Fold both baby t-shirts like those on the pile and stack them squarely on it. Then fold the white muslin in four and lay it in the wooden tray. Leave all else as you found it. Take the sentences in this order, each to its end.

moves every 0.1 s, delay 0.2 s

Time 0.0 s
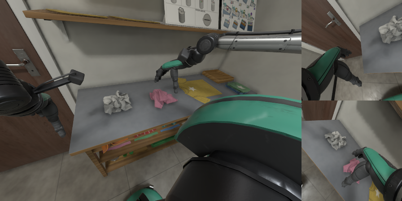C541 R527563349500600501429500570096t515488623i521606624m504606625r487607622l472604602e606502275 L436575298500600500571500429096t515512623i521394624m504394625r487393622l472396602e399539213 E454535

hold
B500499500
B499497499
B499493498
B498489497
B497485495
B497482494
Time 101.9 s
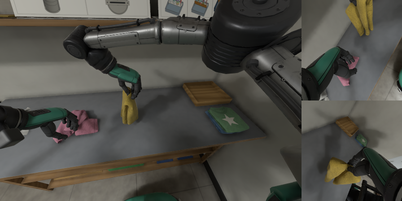C543 R485566329500600501594500533000t515536625i522551626m505552625r487547622l473549610e541509295 L431588295500600500463500407021t515471625i521435625m504435625r487435622l472433610e377533201 E491534

R523493501500491500500
R527494501500490500500
R529495501500489500500
R532495502500489500500
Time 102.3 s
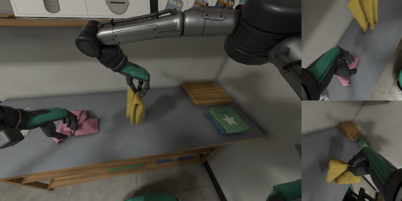C543 R495564329500600500589500546000t515537625i522552626m505552625r487547622l473549610e553505296 L431588295500600500463500407021t515471625i521435625m504435625r487435622l472433610e377533201 E491534

R534495503499489499500
R535496503499488499500
R535497503500488500500e542497490
R536496503500488500500e542498487
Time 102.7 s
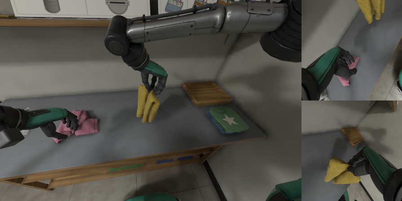C543 R509562330500600500579500561000t515537625i522552626m505552625r487547622l473549610e570504294 L431588295500600500463500407021t515471625i521435625m504435625r487435622l472433610e377533201 E491534

R535496504500488500500e541502486
R534497504500489500500e539505485
R532497504500489500500e537506484
R531497505500489500500e536509483
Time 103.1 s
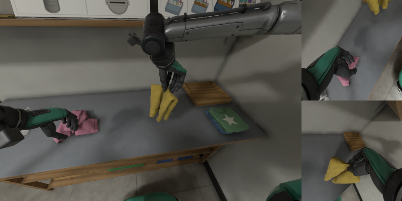C543 R524561332500600500568500574000t515537625i522552626m505552625r487547622l473549610e588504288 L431588295500600500463500407021t515471625i521435625m504435625r487435622l472433610e376533201 E491534

R532498505500489500500e535511481
R533499505500489500500e534513479
R533498506500489500500
R534498507500489500500
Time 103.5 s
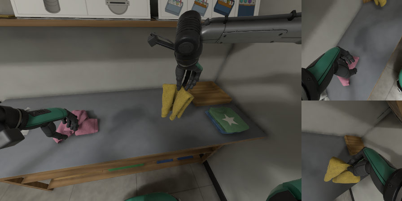C543 R538560334500600500554500584000t515537625i522552626m505552625r487547622l473549610e604509280 L431588295500600500463500407021t515471625i521435625m504435625r487435622l472433610e376533201 E491534

R535498508500488500500
R536498508500488500500
R536498508500489500500
R535498508501489500500
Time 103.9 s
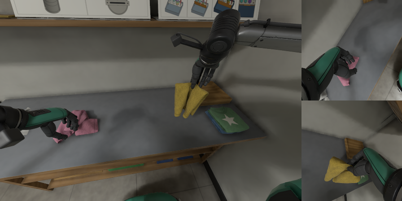C543 R554560338500600500539500592000t515537625i522552626m505552625r487547622l473549610e617518269 L430588295500600500463500407021t515471625i521435625m504435625r487435622l472433610e376533201 E491534

R534498508501489500500
R533498508500489500500
R532499508500490499500
R531499508500491500500
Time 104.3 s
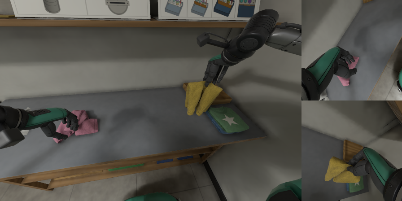C543 R570559342500600500521500598000t515537625i522552626m505552625r487547622l473549610e624527259 L430588295500600500463500407021t515471625i521435625m504435625r487435622l472433610e376533201 E491534

R529499508500491500500
R528499508500492500500
R526500507501493500500
R525499507501494500500
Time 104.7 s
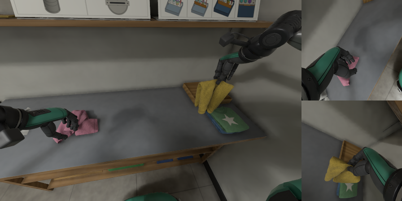C543 R582559344500600500510500599000t515537625i522552626m505552625r487547622l473549610e627532252 L430588295500600500463500407021t515471625i521435625m504435625r487435622l472433610e376533201 E491534

R524499506500494500500
R523499506500494500500
R522500507500494500500
R522500507500494500500
